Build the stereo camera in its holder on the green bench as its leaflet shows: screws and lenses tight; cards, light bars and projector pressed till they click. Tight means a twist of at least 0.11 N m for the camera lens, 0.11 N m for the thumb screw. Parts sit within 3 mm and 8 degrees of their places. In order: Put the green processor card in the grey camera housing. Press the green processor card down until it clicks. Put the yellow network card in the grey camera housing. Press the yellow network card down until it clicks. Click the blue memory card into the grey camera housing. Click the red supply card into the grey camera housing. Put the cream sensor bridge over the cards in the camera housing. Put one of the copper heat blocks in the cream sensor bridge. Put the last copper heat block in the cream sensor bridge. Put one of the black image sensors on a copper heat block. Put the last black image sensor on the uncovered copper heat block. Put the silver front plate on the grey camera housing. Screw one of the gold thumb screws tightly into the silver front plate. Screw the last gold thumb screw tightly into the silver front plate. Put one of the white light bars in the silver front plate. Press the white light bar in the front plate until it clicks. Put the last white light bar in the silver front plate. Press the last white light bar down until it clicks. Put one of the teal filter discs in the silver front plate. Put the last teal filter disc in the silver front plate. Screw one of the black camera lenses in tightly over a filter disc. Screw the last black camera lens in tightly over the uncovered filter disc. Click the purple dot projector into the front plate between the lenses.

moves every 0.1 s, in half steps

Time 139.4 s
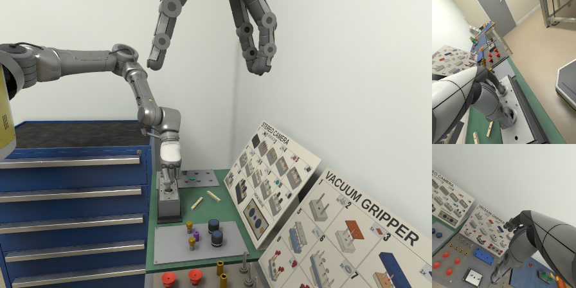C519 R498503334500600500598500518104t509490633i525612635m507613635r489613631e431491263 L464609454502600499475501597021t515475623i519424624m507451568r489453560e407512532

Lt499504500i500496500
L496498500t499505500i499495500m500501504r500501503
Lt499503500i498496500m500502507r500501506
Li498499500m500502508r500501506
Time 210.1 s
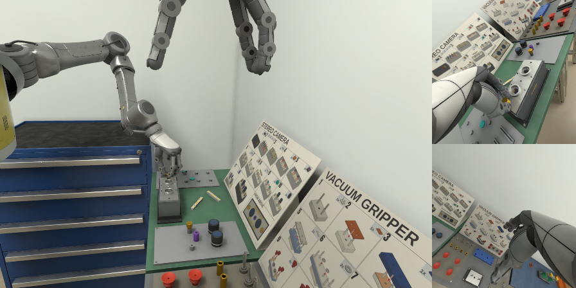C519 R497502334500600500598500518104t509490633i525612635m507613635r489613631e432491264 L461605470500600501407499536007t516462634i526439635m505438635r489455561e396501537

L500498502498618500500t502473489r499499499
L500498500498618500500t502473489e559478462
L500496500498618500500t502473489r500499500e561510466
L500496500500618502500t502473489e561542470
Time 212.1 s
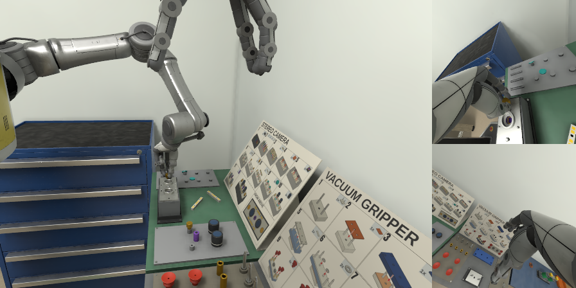C519 R498502334500600500598500518104t509490633i525612635m507613635r489613631e432491264 L461605471500600500556500417008t516462634i526439635m506438635r489453560e438494494

L498498502500560500500t499473489m500512494
L498498502500552500500t499473489
L498498502500542500500t499474489i498513495
L498498502502526500500t499474489
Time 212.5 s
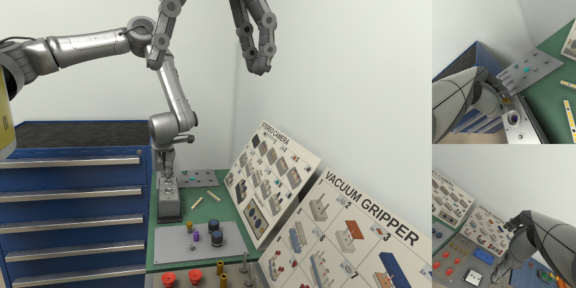C519 R497502334500600500598500518104t509490633i525612635m507613635r489613631e432491264 L461605470500600500520500402008t516462634i525438635m507438635r489453560e437491492

Lt499474489
L498498502500502498500t499474489
Lt499474490
Lt499474490
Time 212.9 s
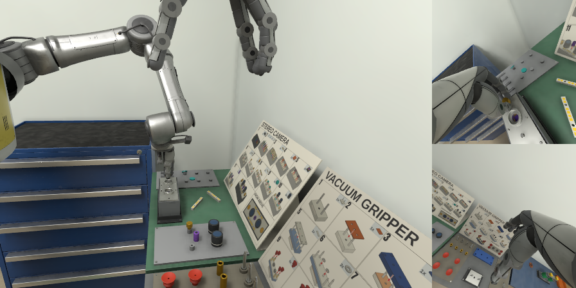C519 R498503334500600500598500518104t509490633i525612635m507613635r489613631e432491264 L461605470500600500512500401007t517462634i526439635m507438635r489453560e437490492

Lt499477491i497512495m499511495
Lt499489497i499505498m500505498
Lt500500499i500499500m501500500
L496498502500502500500t500501500m501499500
Lm500499500
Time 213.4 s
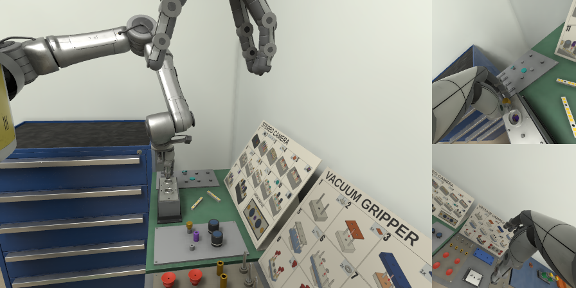C519 R498502334500600500598500518104t509490633i525612635m507613635r489613631e432491264 L461605471500600500512500401011t516464634i526437635m507437635r489453560e437490492

Lt500501500i500499500m500499500
Lt500501500i500498500m500498500
Lt499506500i500493500m500494500r500501502
Li500494500m500493499r500502505
Lt499507500m500496499r500501506
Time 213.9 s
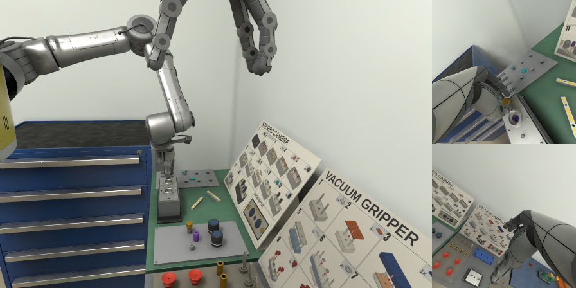C519 R498503334500600500598500518104t509490633i525612635m507613635r489613631e431491264 L461605471500600500511500401018t516465633i526431635m507431635r489454563e437490492

Lt499507501m500499500r500501506
L496496500500482500500t499508501r500501505e502504498
L498494500500456500500t499508502r500502504
L500494500498426500500
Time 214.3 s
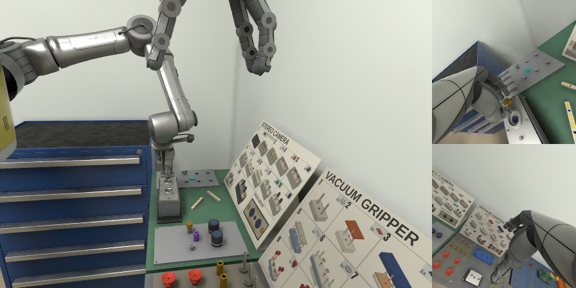C519 R497502334500600500598500518104t509490633i525612635m507613635r489613631e432491264 L461605471501600501526500403025t515472634i526430635m507430635r489456570e438491492

L498496504498400500500t500499500
L498498504498388500500t501496500r500500501e495540528
L498500504498384500500t501495500
L498500504500384500500
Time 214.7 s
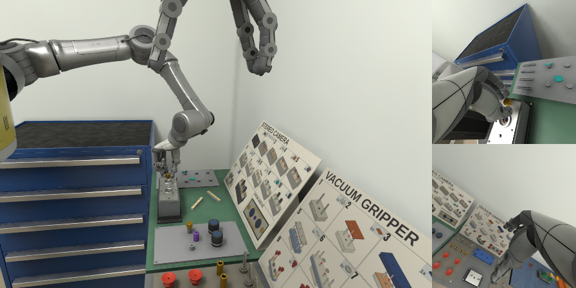C519 R498503334500600500598500518104t509490633i525612635m507613635r489613631e432491264 L461604471500600500586500450023t515470635i526430635m507430635r489457571e436498498

L496500504498386500500
L496502502498400498500
L498504504498420498500
L498506504498450500500
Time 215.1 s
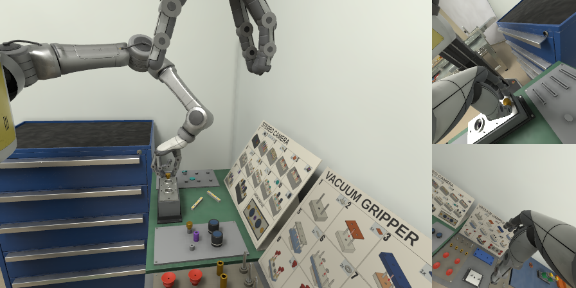C519 R497502334500600500598500518104t509490633i525612635m507613635r489613631e431491264 L461605471500600501598500520022t515468635i526430635m507430635r489457571e430505509

L498506502t500499500i500501500
L498504500t501495500i500504500m500504500
Lt501494500i500505500m500505500
Lt501494500i500505500m500505500
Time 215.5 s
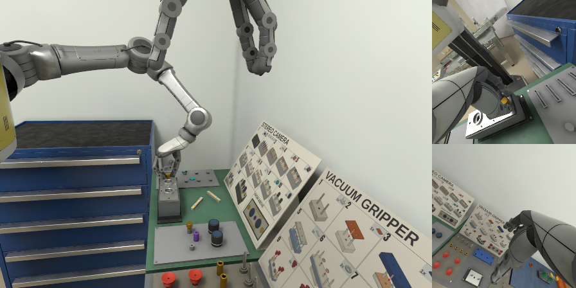C519 R498502334500600500598500518104t509490633i525612635m507613635r489613631e431491264 L461606471500600500596500528017t516465635i526433635m507432635r489457571e429506511

Lt500499500i499505500m500505500
Li499505500m500505500
L496500500500498500500i500505500m500500499
Lt501489497i499503499m500503498r500500499
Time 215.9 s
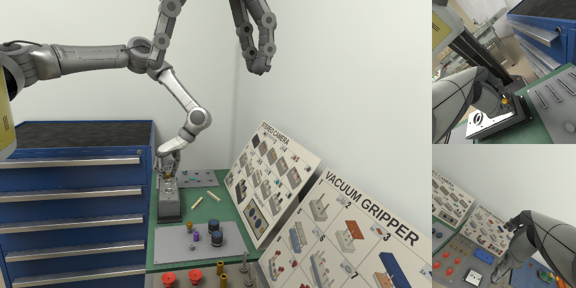C519 R497502334500600500598500518104t509490633i525612635m507613635r489613631e431491264 L461606471500600500596500528012t516465635i526438636m507436636r489457571e429506511

Lt503478493i498507497m499508496r500500497
Lt503476491i498508496m499510496
Lt502477492r500500497
Lt502475490i498511495m500511495r500500497
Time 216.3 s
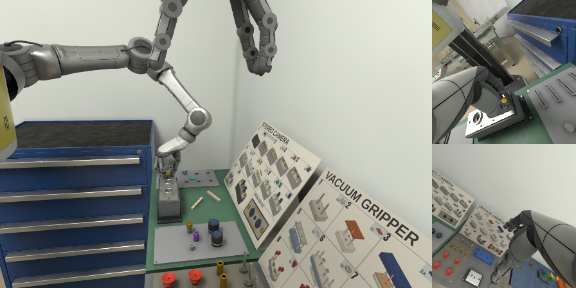C519 R498503334500600500598500518104t509490633i525612635m507613635r489613631e432491264 L461606471500600500596500529008t516462634i526438635m506436635r489457568e429506511

Lt502479492i498509496m500510496r500500497
Lt502479493i498508497m500509496r500500497
Lt502477492i498509497m499510496r500499497
L498498500500508500500t502474490i498511496m499512495r500499497
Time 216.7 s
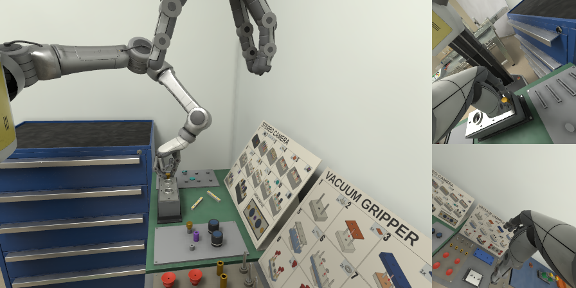C519 R498502334500600500598500518104t509490633i525612635m507613635r489613631e431491264 L461606471500600500596500529008t516462634i525438635m507436635r489456564e429506511

L498498500500520500500t503472488i498513495m499513494r500499497
L496498500500532498500t503472488r500499498e519492473
L496498500500542500500t502472488r500499498
L496498500500548500500t502472488r500498499
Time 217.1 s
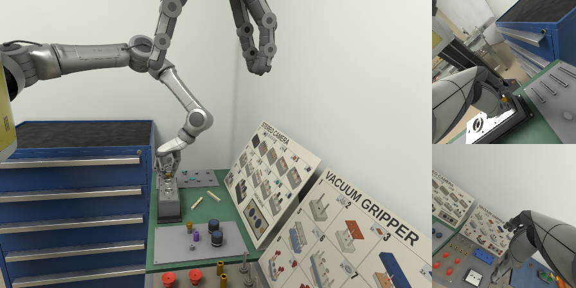C519 R498503334500600500598500518104t509490633i525612635m507613635r489613631e432491264 L461606471500600500600500508006t517461634i526440635m505437635r489455561e432504507

L496498498502548500500t502473488
L496498498502550500500t502474489m501513494
L496498500500550500500t502474489
L496498500500544500500t501474489
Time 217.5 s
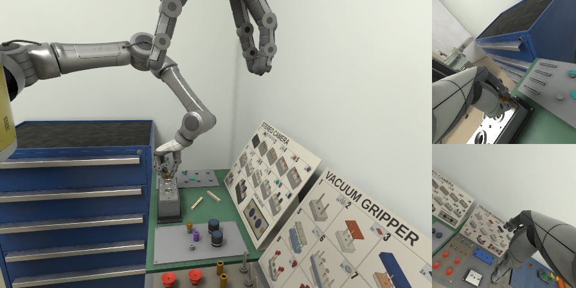C519 R498502334500600500598500518104t509490633i525612635m507613635r489613631e431491264 L461606471500600500596500473006t517460634i526440635m506436635r489453560e435502502

L496498500502536500500t501474489
L496498502502522500500t501474489
L494498502500510500500t501474489m500512494
Lt501474489i496514494
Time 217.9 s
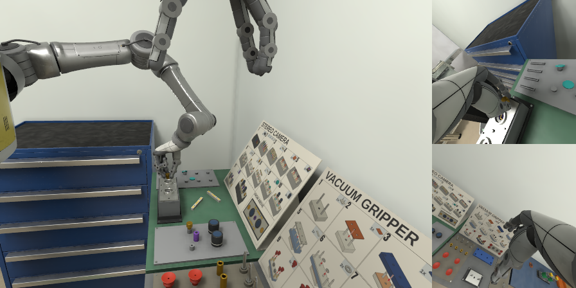C519 R498503334500600500598500518104t509490633i525612635m507613635r489613631e431491264 L461606470500600500591500458006t517460634i527439635m506437635r489453560e436501499

Lt501474489
Lt501474489m500512494
Lt501474489
Lt501474489
Lt501474489
Lt500477491i497513495m500511495
Lt500489497i498506498m501505498
Lt500501500i500499500m501500500
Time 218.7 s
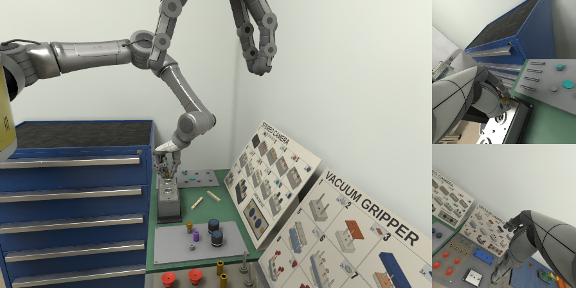C519 R498503334500600500598500518104t509490633i525612635m507613635r489613631e431491264 L461606471500600500591500458007t517461634i526438635m505437635r489453560e436501499

L496498502m500499500
Li500499500m500499500
Lt500499499i500499500m500499500
Lt500500499i500498500m500498500
Lt499504499i500494500m500493500r500501502
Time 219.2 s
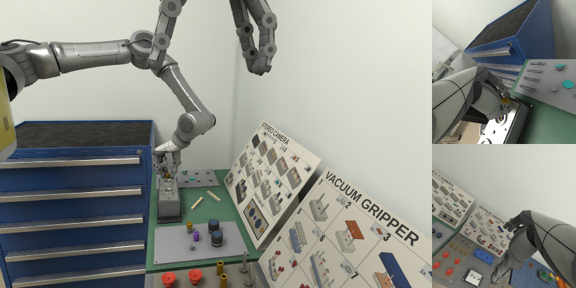C519 R498502334500600500598500518104t509490633i525612635m507613635r489613631e432491264 L461606471500600500590500457012t516464634i526436635m505435635r489453560e436501499

Lt499506500i500494500m501491500r500502505
Li499495500m501495500r500503507
Lt500502500m501499500r500502507
Lm501502500r500501505
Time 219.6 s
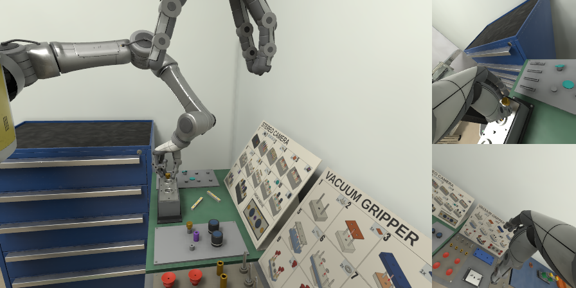C519 R498502334500600500598500518104t509490633i525612635m507613635r489613631e432491264 L461606471500600500590500457024t515469634i526429635m506428635r489457569e436501499

Lr500500503
hold
Lr500500501
hold
L496486502
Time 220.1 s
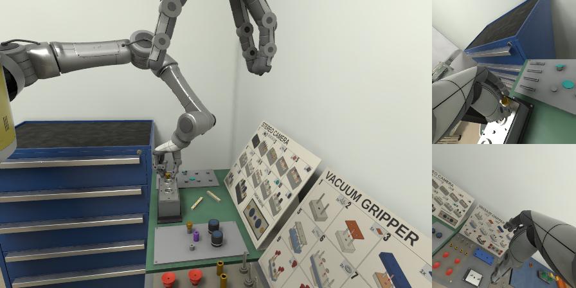C519 R498502334500600500598500518104t509490633i525612635m507613635r489613631e432491264 L461606471500600500590500457023t515469634i525429635m507430635r489457571e436501499

L498468500500498500500
L504464490500480500500
L509472476500458500500t500502500i500498500m500498500
L513484468500442500500
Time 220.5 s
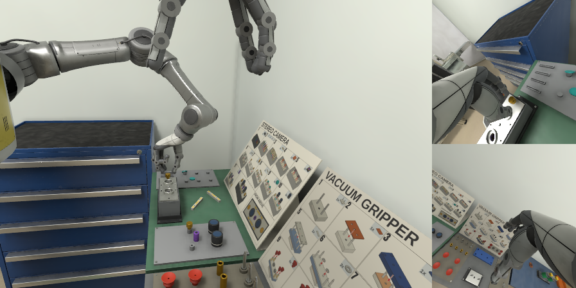C519 R497502334500600500598500518104t509490633i525612635m507613635r489613631e432491264 L463599467500600500597500477025t515470634i525428635m507429635r489457571e435499500

L515494465500438500500e504518500
L513500466500436500500
L511502468498436500500
L511502470498436498500
